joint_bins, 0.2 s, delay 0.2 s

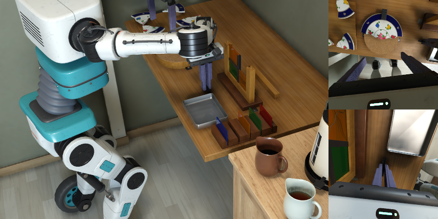R joints 102 54 -120 106 92 -69 -24, 439 -278 15, 0 0 -100, -96 28 0, 9. L joints 97 8 -81 86 -84 100 -101, 434 -21 183, 0 0 -100, 0 -100 0, 128. Torso joints 304. Base. Camera -470 -1482 1131, 40 67 -63, 82 -57 -9

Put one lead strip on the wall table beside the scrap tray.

128 128 128 128 128 128 128 51 128 128 128 128 128 128 128 255 128 128 128 128
